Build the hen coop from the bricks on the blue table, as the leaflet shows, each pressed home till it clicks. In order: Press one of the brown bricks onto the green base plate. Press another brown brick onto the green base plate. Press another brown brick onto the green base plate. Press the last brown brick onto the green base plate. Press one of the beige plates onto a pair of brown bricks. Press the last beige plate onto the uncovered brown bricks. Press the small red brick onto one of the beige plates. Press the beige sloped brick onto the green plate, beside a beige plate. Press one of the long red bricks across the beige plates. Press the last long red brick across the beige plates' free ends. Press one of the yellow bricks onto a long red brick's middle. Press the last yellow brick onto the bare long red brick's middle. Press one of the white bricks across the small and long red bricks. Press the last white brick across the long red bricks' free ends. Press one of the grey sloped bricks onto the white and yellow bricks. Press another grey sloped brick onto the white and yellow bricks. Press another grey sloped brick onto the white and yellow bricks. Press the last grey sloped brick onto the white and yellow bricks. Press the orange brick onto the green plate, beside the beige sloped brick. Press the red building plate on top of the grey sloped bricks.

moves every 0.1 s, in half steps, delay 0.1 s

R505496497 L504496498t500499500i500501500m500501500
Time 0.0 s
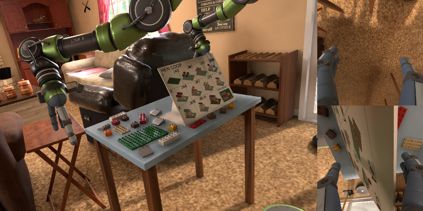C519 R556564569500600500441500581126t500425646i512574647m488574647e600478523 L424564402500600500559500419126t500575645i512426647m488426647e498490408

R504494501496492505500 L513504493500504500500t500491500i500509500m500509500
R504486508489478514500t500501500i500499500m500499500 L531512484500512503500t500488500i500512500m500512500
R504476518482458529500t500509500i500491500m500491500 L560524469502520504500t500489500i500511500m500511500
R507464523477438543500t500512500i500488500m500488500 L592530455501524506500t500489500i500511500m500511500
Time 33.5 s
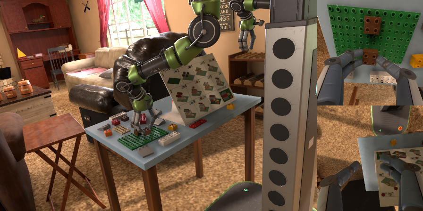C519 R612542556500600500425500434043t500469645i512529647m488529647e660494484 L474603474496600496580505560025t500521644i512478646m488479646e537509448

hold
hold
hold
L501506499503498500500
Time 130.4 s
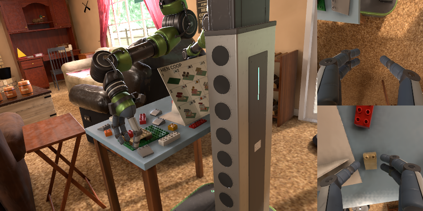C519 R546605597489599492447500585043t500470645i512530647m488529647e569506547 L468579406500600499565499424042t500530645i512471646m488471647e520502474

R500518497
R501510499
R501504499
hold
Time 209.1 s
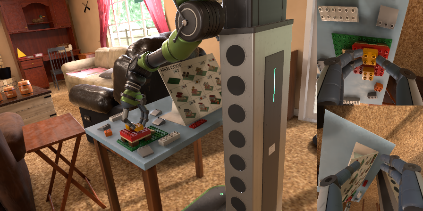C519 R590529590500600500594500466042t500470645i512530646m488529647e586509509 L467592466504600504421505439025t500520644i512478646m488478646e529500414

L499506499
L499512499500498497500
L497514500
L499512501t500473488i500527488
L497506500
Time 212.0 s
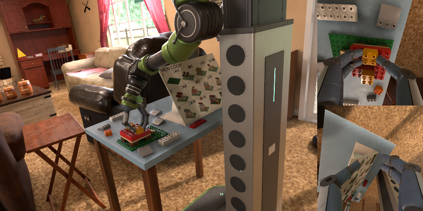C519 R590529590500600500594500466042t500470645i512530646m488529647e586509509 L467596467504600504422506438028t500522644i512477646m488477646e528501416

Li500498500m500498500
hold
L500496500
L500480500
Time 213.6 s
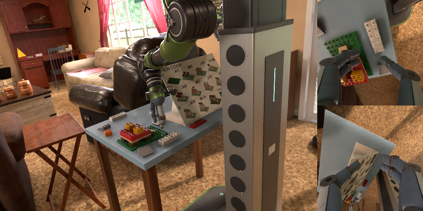C519 R590529590500600500594500466042t500470645i512530646m488529647e586509509 L493593464497600505541505409042t500530645i512471646m488471647e522499408

L536544503491434492500
L519530503494462495500
L507514501
L501504501500494497500
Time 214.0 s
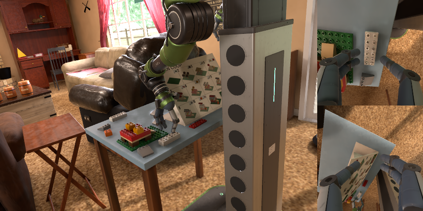C519 R590529590500600500594500466042t500470645i512530646m488529647e586509509 L498599464499600500566500425042t500530645i512471646m488471647e521501411

L500500500
hold
L501502499
L500514500500502500500
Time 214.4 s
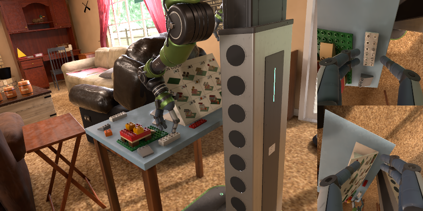C519 R590529590500600500594500466042t500470645i512530646m488529647e586509509 L498599465500600500566500425042t500530645i512471646m488471647e522501412

L501528501
L501540501
L501542499
L501532499
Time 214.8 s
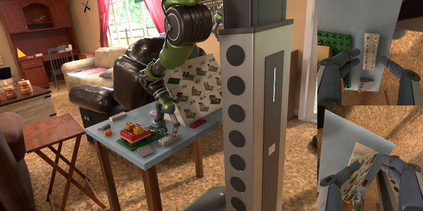C519 R590529590500600500594500466042t500470645i512530646m488529647e586509509 L498605465500600500566500425042t500530645i512471646m488471647e520502414

L501522499
hold
hold
hold
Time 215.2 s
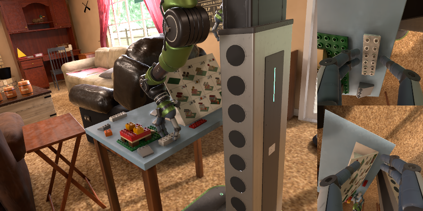C519 R590529590500600500594500466042t500470645i512530646m488529647e586509509 L498608465500600500566500425042t500530645i512471646m488471647e519503416

Lt500497500i500504500m500504500
Lt500489500i500512500m500512500
Lt500489500m500512500
Lt500495500i500503500m500504500
Lt500492497i500506498m500506498
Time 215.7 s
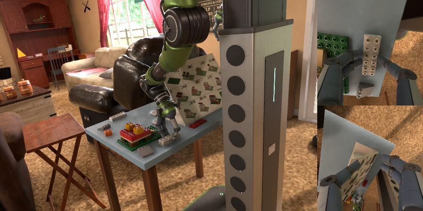C519 R590529590500600500594500466042t500470645i512530646m488529647e586509509 L498608465500600500566500425028t500523646i512478647m488478647e519503415

L499502499t500480491i500515494m500516494
Lt500470484i500525489m500525489
Lt500471485m500525489
L500500500t500471486i500527489m500527489
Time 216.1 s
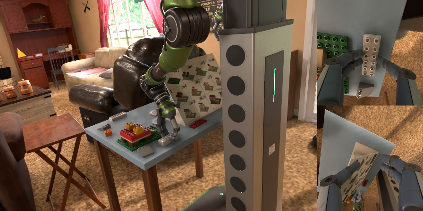C519 R590529590500600500594500466042t500470645i512530646m488529647e586509509 L498608465500600500566500425025t500520644i512478646m488478647e519503416

hold
hold
L500482500
L500466500
L501456499500496503500
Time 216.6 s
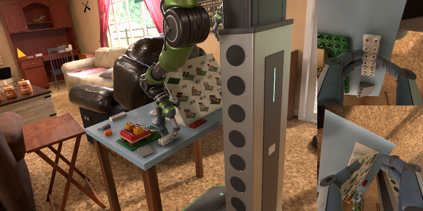C519 R590529590500600500594500466042t500470645i512530646m488529647e586509509 L498606465500600500566500425025t500520644i512478646m488478647e520502415

L500456500499488504500
L497460506499476507500
L494464513499464510500
L488466522498458511500
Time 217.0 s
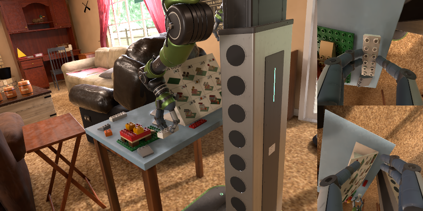C519 R590529590500600500594500466042t500470645i512530646m488529647e586509509 L497599466496600499574502433025t500520644i512478646m488478647e521501411

L481468526499456510500
L475470531500454508500
L467472530500454508500
L463474529500454508500
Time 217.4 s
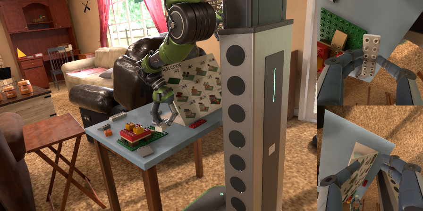C519 R590529590500600500594500466042t500470645i512530646m488529647e586509509 L493593471491600497589507456025t500520644i512478646m488478647e523501413

L457474526502454507500
L453478522500454506500
L447480522500454506500
L441484520499454504500
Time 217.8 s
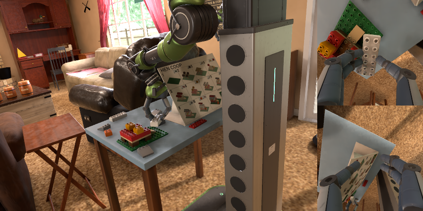C519 R590529590500600500594500466042t500470645i512530646m488529647e586509509 L485589475489599494598510482025t500520644i512478646m488478647e525502418

L437486516500454503500
L437488510500454503500
L434488505500456503500
L433492499500456503500
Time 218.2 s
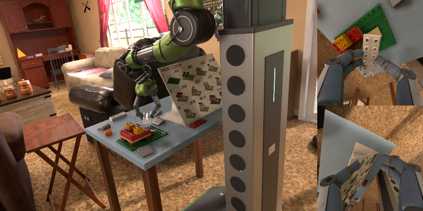C519 R590529590500600500594500466042t500470645i512530646m488529647e586509509 L474587477489599491599512509025t500520644i512478646m488478647e525505426

L434494492502454504500
L437498483503454503500
L439500475504454501500t500472487i500527488m500528488
L443502465506456500500
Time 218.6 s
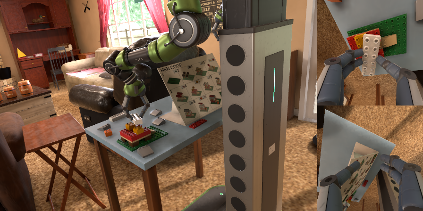C519 R590529590500600500594500466042t500470645i512530646m488529647e586509509 L463586475491599490593512536025t500520644i512478646m488478647e524506433

L448504459508456500500
L461508457511460497500
L473510465514466496500
L485522478510478498500
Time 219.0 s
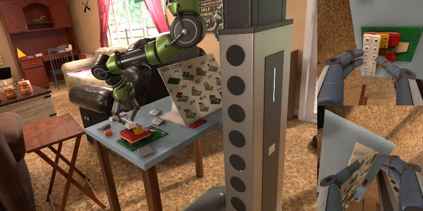C519 R590529590500600500594500466042t500470645i512530646m488529647e586509509 L455588469495600494581507558025t500520644i512479646m488478647e524507439

L494534489506490500500
L498530496
hold
L501504499
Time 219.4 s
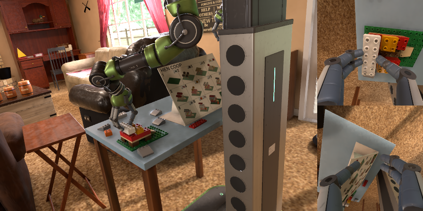C519 R590529590500600500594500466042t500470645i512530646m488529647e586509509 L455592467496600497578505562025t500520644i512479646m488478647e522507441

hold
hold
L506502503
L509504505500498500500
L509508505
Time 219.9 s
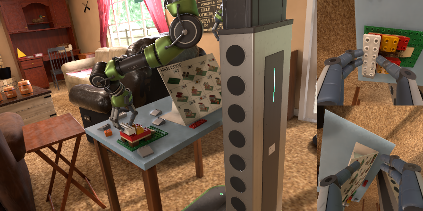C519 R590529590500600500594500466042t500470645i512530646m488529647e586509509 L455593468496600497578506562025t500520644i512479646m488478647e523507440

L506508503
L503508500
L501508499
hold
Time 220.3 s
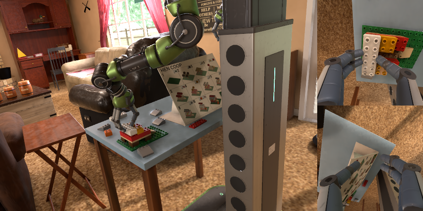C519 R590529590500600500594500466042t500470645i512530646m488529647e586509509 L456594468496600497578506563025t500520644i512479646m488478647e523507440

L504502498
L503500500
L501500501
hold
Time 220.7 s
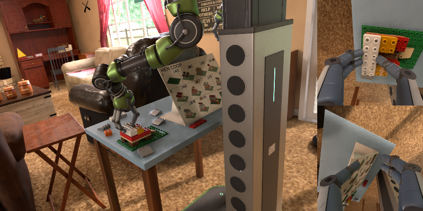C519 R590529590500600500594500466042t500470645i512530646m488529647e586509509 L456595468496600497578506563025t500520644i512479646m488478647e523507440

L497500500
hold
L497502497
L498502496
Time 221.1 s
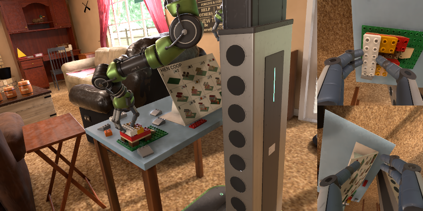C519 R590529590500600500594500466042t500470645i512530646m488529647e586509509 L456595468496600497578505563025t500520644i512479646m488478647e523507440

L500502494
L503504497
L504506498
L504510498t500473488m500528487
L504512498
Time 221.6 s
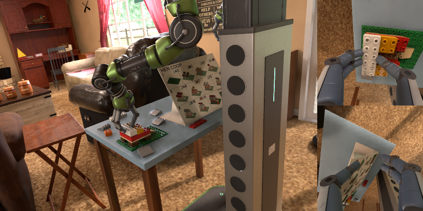C519 R590529590500600500594500466042t500470645i512530646m488529647e586508509 L456595468495600497578506563025t500520644i512479646m488478646e523507440

L504512498
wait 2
L503506497t500478491i500523491m500523490
L501502499t500485496i500516495m500516495
L501500499t500495499i500506499m500506499
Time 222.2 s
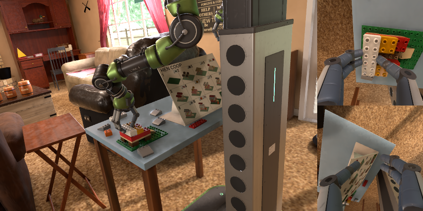C519 R591529590500600500594500466042t500470645i512530646m488529647e586509509 L456595468495600497578506563025t500521644i512479646m488479646e523507440

Lt500500499i500499500m500499500
Lt500501500i500498500m500498500
Lt500502500i500498500m500498500
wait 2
Lt500500499
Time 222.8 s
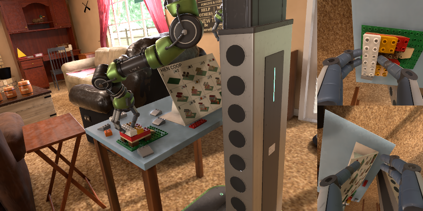C519 R590529590500600500594500466042t500470645i512530646m488529647e586509509 L456595468496600497578506563032t500524644i512476647m488476647e523507440

L500496500
L500480500
L500464500
L500464497503500497500
L500478497504500496500t500502501i500498500m500498500
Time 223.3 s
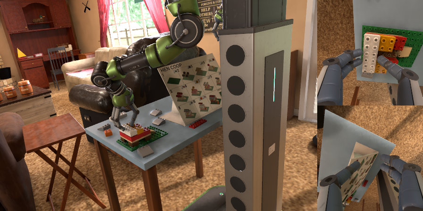C519 R590529590500600500594500466042t500470645i512530646m488529647e586509509 L456591468496600497578505563031t500524643i512476647m488476647e524507440

L497492497504500493500t500503502
L497500497504500493500
Lt500502501
L500502497503500497500
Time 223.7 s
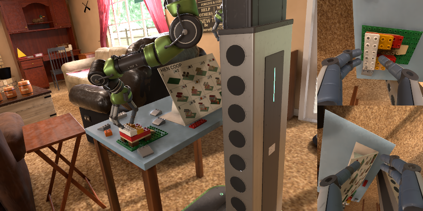C519 R590529590500600500594500466042t500470645i512530646m488529647e586509509 L456590468500600499578501563036t500527645i512474647m488474647e522507441

L501500499
Lt500496500i500504500m500504500
Li500505500m500505500
Lt500496500i500505500m500505500
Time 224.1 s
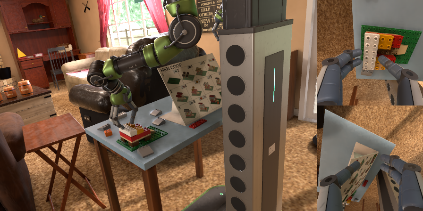C519 R590529590500600500594500466042t500470645i512530646m488529647e586509509 L456590468500600500578500563031t500524645i512477647m488476647e522507441

Lt500496500i500505500m500505500
Lt500496500i500505500m500505500
Lt500496500i500505500m500505500
Lt500496500i500505500m500505500
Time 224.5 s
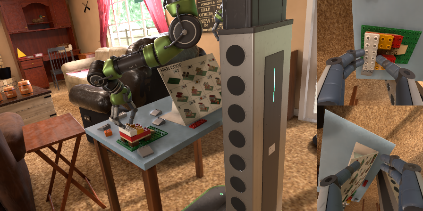C519 R590529590500600500594500466042t500470645i512530646m488529647e586509509 L456590468500600500578500563021t500520645i512482647m488482647e522507441

Lt500496500i500505500m500505500
Lt500496500i500505500m500505500
Lt500496500i500505500m500505500
Lt500496500i500505500m500505500
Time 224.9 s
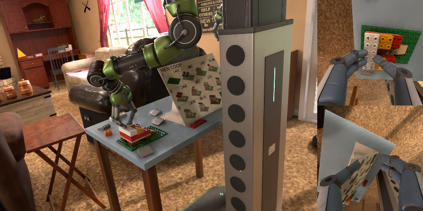C519 R590529590500600500594500466042t500470645i512530646m488529647e586509509 L456590468500600500578500563010t500515645i512488647m488488647e522507441

Lt500496500i500505500m500505500
Lt500496500i500505500m500505500
Lt500496500i500505500m500505500
Lt500496500
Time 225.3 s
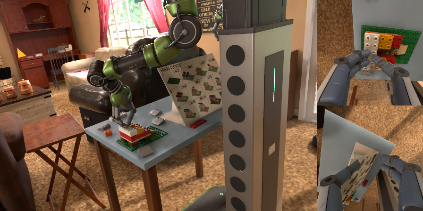C519 R590529590500600500594500466042t500470645i512530646m488529647e586509509 L456590468500600500578500563000t500510645i512494647m488493647e522507441

L500508500t500496501
L501516499t500498499i500503499m500503499
L501524499t500488494i500510495m500511495
L503528497t500478487i500519490m500519490
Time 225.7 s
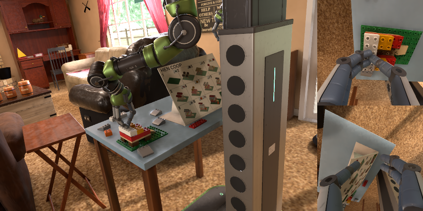C519 R591529590500600500594500466042t500470645i512530646m488529647e586508509 L456591468501600500578499563000t500506644i512497646m488497646e521507441

L504536493t500472481i500523486m500523486
L507542493t500475484i500523486m500524486
Lt500479485i500520488m500520488
Lt500480486i500519490m500519490
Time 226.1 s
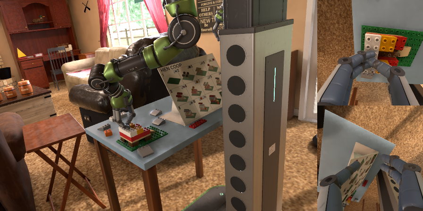C519 R591529590500600500594500466042t500470645i512530646m488529647e586508509 L455593468499600500578501563000t500499640i512502642m488502642e521507442

L513530498
hold
hold
L507512498
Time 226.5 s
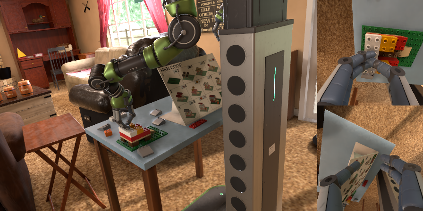C519 R591529590500600500594500466042t500470645i512530646m488529647e586508509 L455593468499600500578501563000t500499640i512503643m488502642e521507442

L501494499
L499484499
L499478499500502500500
L500476500505512507500t500481488i500516490m500516490
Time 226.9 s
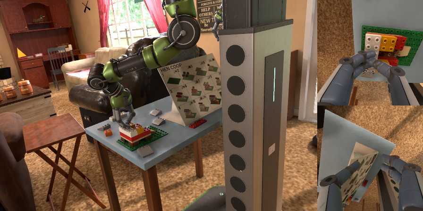C519 R590529590500600500594500466042t500470645i512530646m488529647e586509509 L455591468500600500578500562000t500499641i512503644m488503644e521507442

L502482504509526514500t500481487
L498486517512554522500t500479486i500517489m500517489
L494490530510578525500t500480486
L489494544504598525500t500491493i500506495m500506495
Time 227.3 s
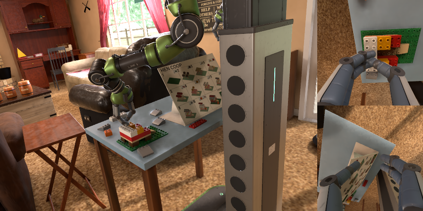C519 R591529590500600500594500466042t500470645i512530646m488529647e586509509 L454589470490599507592506540000t500499641i512503643m488503643e524507440

L486496555498606523500t500513502i500484501m500484501
L482496562492608520500t500525505i500475503m500475503
L482496565488610519500t500527505
L481498566485610519500t500523504i500478503m500478503
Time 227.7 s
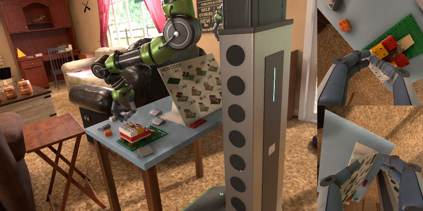C519 R590529590500600500594500466042t500470645i512530646m488529647e586509509 L451588481483598512595519477019t500519644i512483646m488483646e517508438

L479498568484610518500i500487501
L479500570482608516500
L478500572481608515500
L478500572481608515500t500501500
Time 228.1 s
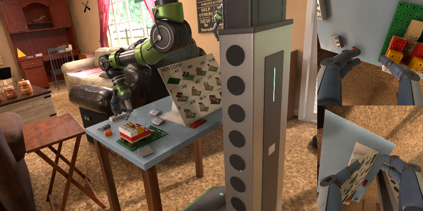C519 R590529590500600500594500466042t500470645i512530646m488529647e586509509 L447588493482597514558522422042t500530645i512471647m488471647e508509441

L478500572479608514500
L478502572479608514500
L478502572479608514500
L478504572481608512500
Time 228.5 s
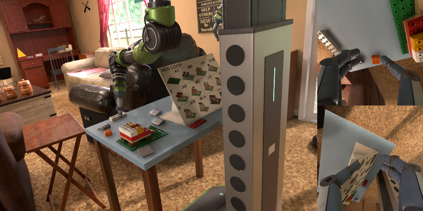C519 R590529590500600500594500466042t500470645i512530646m488529647e586509509 L443589506483598513496513401043t500530645i512471647m488471647e501509448

L478504572479610511500
L478506572481610509500
L479506570481610509500
L478508569482610508500
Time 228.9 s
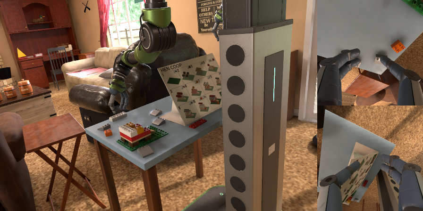C519 R590529590500600500594500466042t500470645i512530646m488529647e586509509 L439590519486598512435500424043t500530645i512471647m488471647e499508454

L478510569482610508500
L478512569483610506500
L478512569485610505500
L478516566486610504500
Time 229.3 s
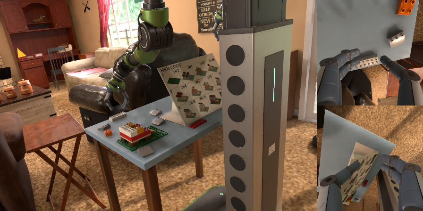C519 R590529590500600500594500466042t500470645i512530646m488529647e586509509 L436592531489599508402491481043t500530645i512471647m488471647e497508458

L478518563487610502500
L480522558487604499500
L481520550489596498500
L486522539491582495500
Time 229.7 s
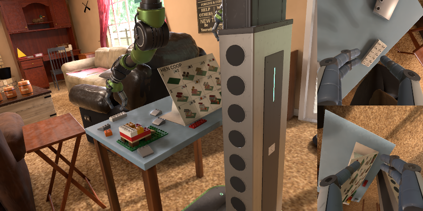C519 R590529590500600500594500466042t500470645i512530646m488529647e586509509 L432595542493600504410492543043t500530645i512471647m488471647e492506464

L489522527494570492500
L491518519494552492500
L493512510495536493500
L497506503497520494500
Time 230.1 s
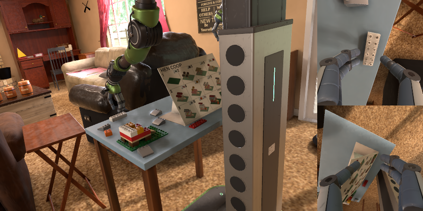C519 R590529590500600500594500466042t500470645i512530646m488529647e586509509 L431599546499600501430499572043t500530645i512471647m488471647e487504469

hold
L500500497
hold
hold
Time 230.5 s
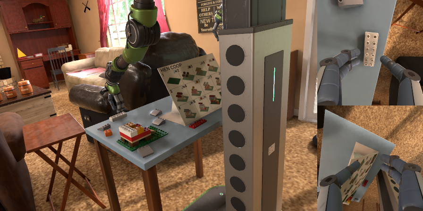C519 R590529590500600500594500466042t500470645i512530646m488529647e586509509 L430599546500600500433500574043t500530645i512471647m488471647e486504470

L500514497
L500528497
L500540497
L500540500
L501532499
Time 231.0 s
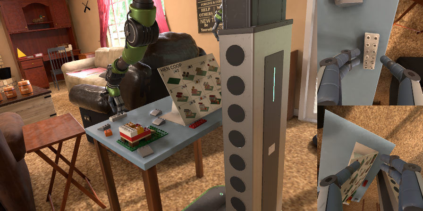C519 R590529590500600500594500466042t500470645i512530646m488529647e586509509 L430604546500600500433500574043t500530645i512471647m488471647e483502473

L501520499
hold
hold
L500500497
